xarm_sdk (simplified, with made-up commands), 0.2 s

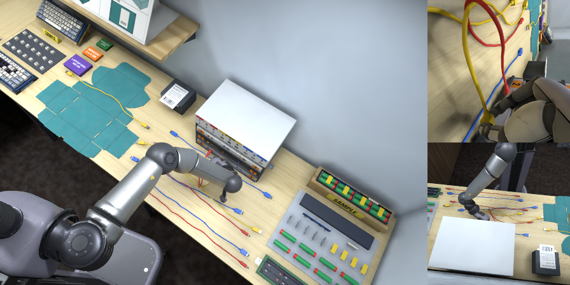R 534 -348 32, 54 -14 -83, 25 97 -1, 4, tips 15 27 104, 14 50 106, 6 38 53, -9 36 47. Base. Camera 81 -431 1130, 44 12 -89, 36 -93 5
arm.set_servo_cartesian([533.6, -348.0, 31.9, -179.6, 33.9, 165.7])
arm.set_gripper_position(40)
arm.move_thumb(14.7, 27.3, 104.4)
arm.move_index(13.9, 49.6, 105.5)
arm.move_middle(5.6, 37.9, 52.7)
arm.move_ring(-8.6, 36.4, 46.7)
base.move(0.0, 0.0, 0.0)

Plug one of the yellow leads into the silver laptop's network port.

arm.set_servo_cartesian([536.5, -349.3, 31.8, -179.6, 33.9, 165.7])
arm.set_gripper_position(0)
arm.move_thumb(14.8, 37.3, 101.4)
arm.move_index(15.1, 39.7, 102.3)
arm.move_middle(5.5, 37.9, 52.6)
